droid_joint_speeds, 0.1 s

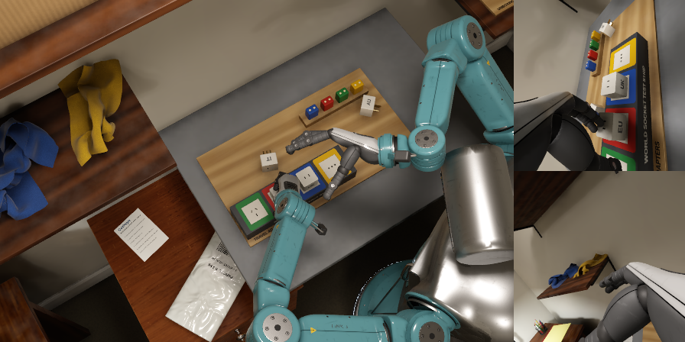R joints 137 13 -74 114 -123 80 -19, 422 126 1325, 35 89 -30, 93 -36 1, 96, tips 15 -12 123, 21 106 124, 4 106 125. L joints 121 40 -112 117 72 -46 15, 516 102 956, 28 20 -94, -42 90 6, 53, tips 15 -13 124, 20 -80 125, 4 -81 125. Torso joints 243. Base. Camera 215 528 2421, 25 -29 -92, -83 -56 -4

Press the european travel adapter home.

[-0.02, -0.01, -0.02, -0.02, -0.01, -0.02, -0.01, 0.00, 0.000, 0.000, 0.000, 0.000, 0.000, 0.000, 0.000, 0.000, 0.000, 0.01, 0.01, 0.02, -0.02, 0.06, -0.01, -0.06, 0.43, 0.000, 0.000, 0.000, 0.000, 0.000, 0.000, 0.000, 0.000, 0.000, 0.002, 0.000, 0.000, 0.00]
